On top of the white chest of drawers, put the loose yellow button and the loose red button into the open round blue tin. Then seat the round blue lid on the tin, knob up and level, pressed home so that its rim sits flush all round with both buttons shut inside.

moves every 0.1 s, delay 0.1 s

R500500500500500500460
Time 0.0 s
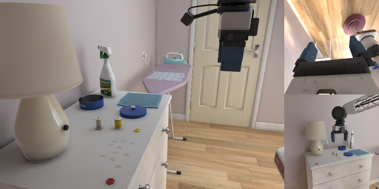C518 R548524372500600500527500596094e681436446

R497504503500500500460
R491510509500499500460
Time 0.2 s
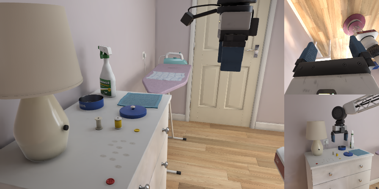C518 R548524372500600500527500596094e681436446

R484518516500498500500
R477525523500498500500
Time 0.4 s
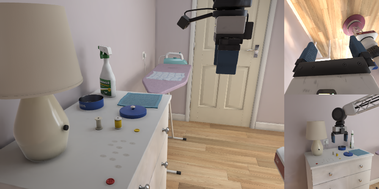C518 R546526374500600500526500597087e680436446

R472531528500498500460
R470533530500497500471
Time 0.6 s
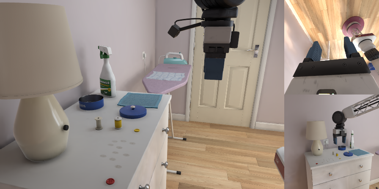C518 R540532380500600500524500597058e676437445

R470533530500497500500
R470533531500497500500
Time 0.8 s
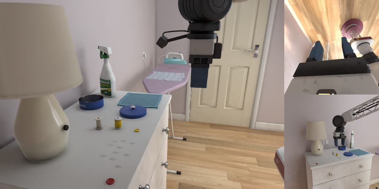C518 R534539386500600500522500598049e671438444

R470533531
R470532530500497501500
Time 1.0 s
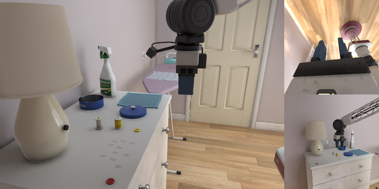C518 R528546393501600499520500598036e665440444

R470534530501497501500
R470533531501497501500
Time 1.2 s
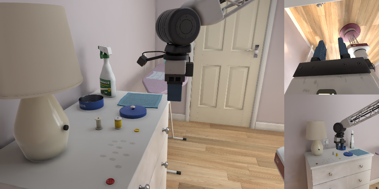C518 R521553399500600499518501598036e659442444

R470534531500497500500
R470533530500497500500
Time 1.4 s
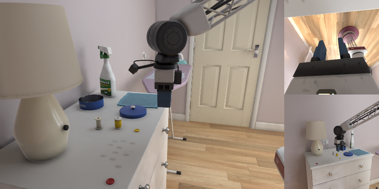C518 R514561405500600500516500599036e653444444

R469534530500497500500
R470533530
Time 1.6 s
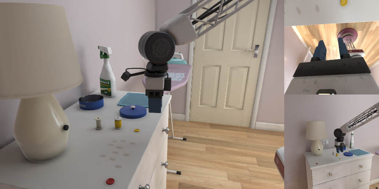C518 R508568412500600500514500599036e645447444

R473534528500498501500
R475533525501497501500
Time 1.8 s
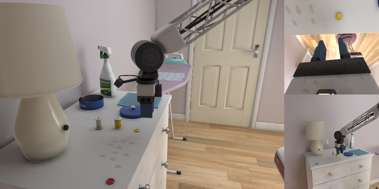C518 R501575418501600500512500599036e638450445

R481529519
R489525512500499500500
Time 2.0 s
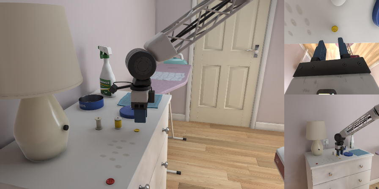C518 R496582423500600500510500600036e631453446

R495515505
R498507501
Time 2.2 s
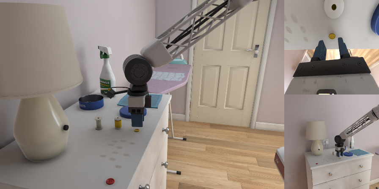C518 R495587425500600500509500600036e627456446

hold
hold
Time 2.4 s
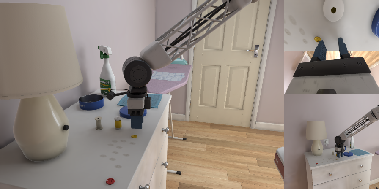C518 R494588425500600500509500600036e626456446

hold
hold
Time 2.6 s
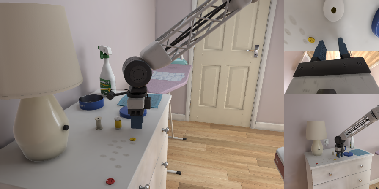C518 R494588425500600500509500600036e626456446

R498500492
R496501483
R493502474
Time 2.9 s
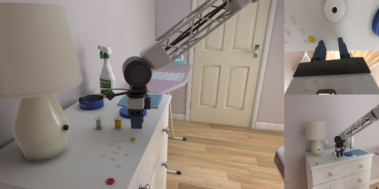C518 R494588424500600500509500600036e626456446

R492502470
R493502473
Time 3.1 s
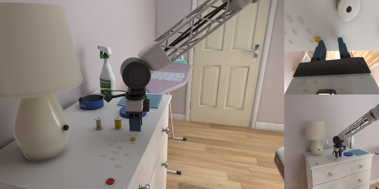C518 R493588419500600500509500600036e624457444

R495501480
R497500490
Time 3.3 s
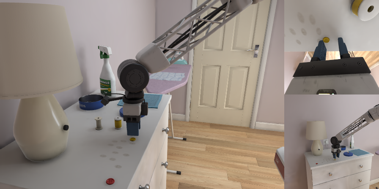C518 R491588413500600500509500600036e623459441

hold
hold
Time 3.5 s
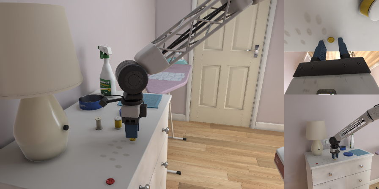C518 R490588410500600500510500600036e622459440

hold
R500506500
R500512500
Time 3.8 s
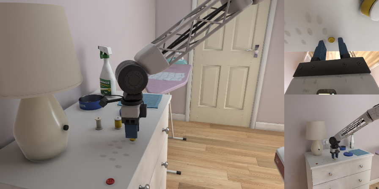C518 R490588410500600500509500600036e622459440

R500515500
R500512500
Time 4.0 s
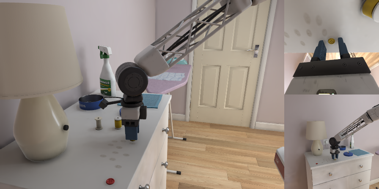C518 R490591410500600500509500600036e621460440

R500508500
hold
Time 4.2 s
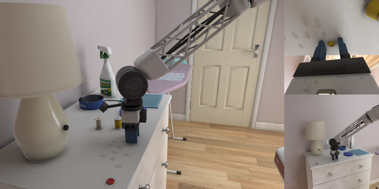C518 R490593410500600500509500600036e620461440

hold
R500502500500500500463
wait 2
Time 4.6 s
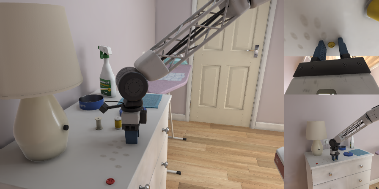C518 R490594410500600500510500600036e620461440

hold
hold
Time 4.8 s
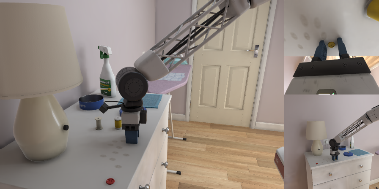C518 R490594410500600500510500600026e620461440

hold
hold
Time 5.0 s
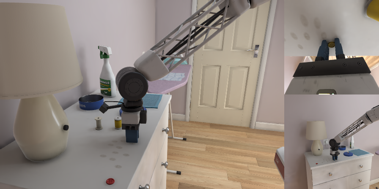C518 R490594410500600500510500600020e620461440

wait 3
R500491500
R498480503
R490469514
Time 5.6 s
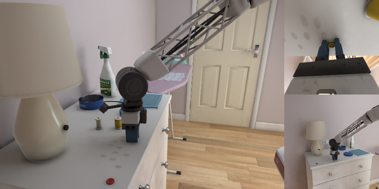C518 R490593410500600500510500600020e620460440

R482468526
R474475537
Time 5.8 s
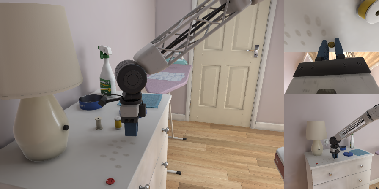C518 R489587412500600500509500600020e622459441

R469487543
R467497547
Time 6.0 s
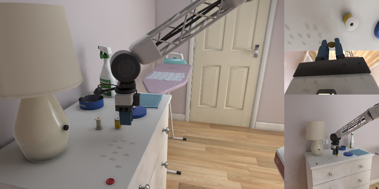C518 R483580420500600500509500600020e620459444

R467500547
R467502547
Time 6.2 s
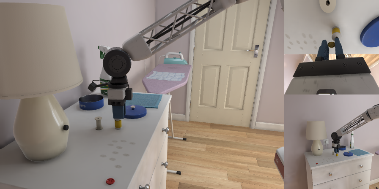C518 R476579429500600500510500600020e616461447

R467501548
R467501548
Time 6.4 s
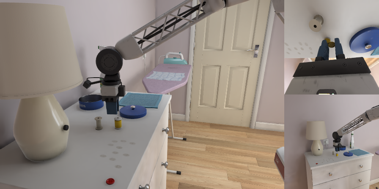C518 R469580439500600500509500600020e610464451

R467501547
R467501547
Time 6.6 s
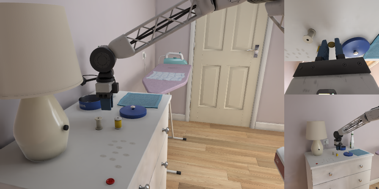C518 R462580450500600500510500600020e605468455

R467501548
R467502547
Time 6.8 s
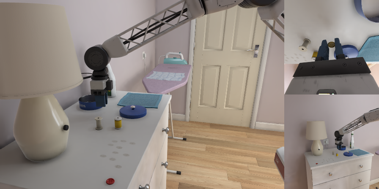C518 R455580460500600500510500600020e600471459

R468502547
R468502546
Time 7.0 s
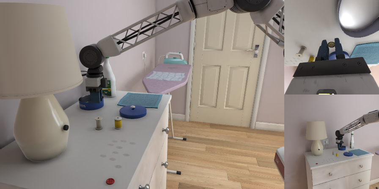C518 R447580470500600500509500600020e594476464

R470500542
R477501534
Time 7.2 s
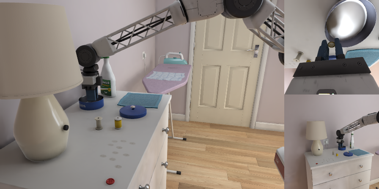C518 R440581479500600500509500600020e588481468

R484501523
R492501512
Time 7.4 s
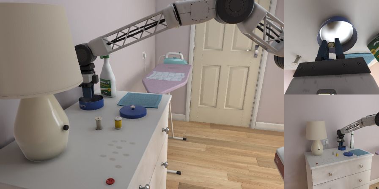C518 R435581487500600500509500600020e584485471

hold
R500500499
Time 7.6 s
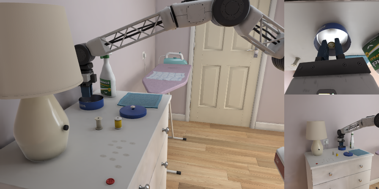C518 R433581490500600500510500600020e582487473

hold
R500500500
hold
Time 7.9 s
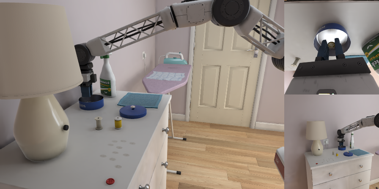C518 R433581490500600500510500600020e582487473

R500504500
R501511499
R501518499
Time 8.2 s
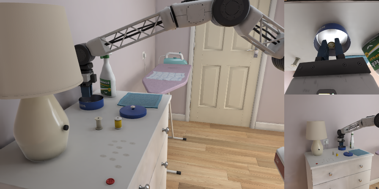C518 R433581490500600500509500600020e582487473

R501522499
R501522499
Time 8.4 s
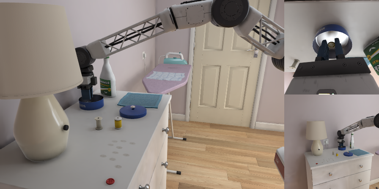C518 R433585490500600500510500600020e581488473

R501517499
R501510500500500500510
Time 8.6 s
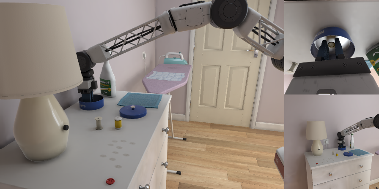C518 R433590490500600500509500600020e580489473

R500504500
hold
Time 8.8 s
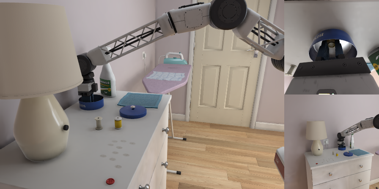C518 R434592490500600500509500600020e580490473

hold
hold
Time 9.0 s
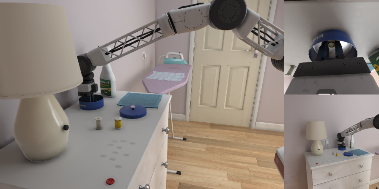C518 R433593490500600500509500600021e580490473

hold
hold
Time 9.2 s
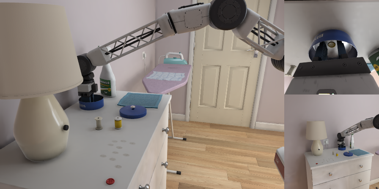C518 R433593490500600500509500600030e580490473

hold
R500490500
R501478498
R504464491
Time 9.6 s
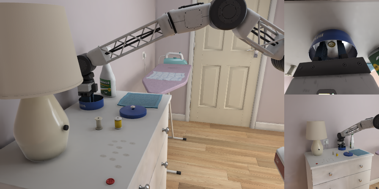C518 R433591490500600500509500600030e580490473

R509460482500500500507
R515466469
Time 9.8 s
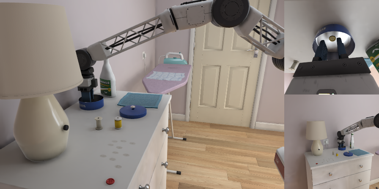C518 R434584488500600500509500600030e582487472

R521479458
R524493450
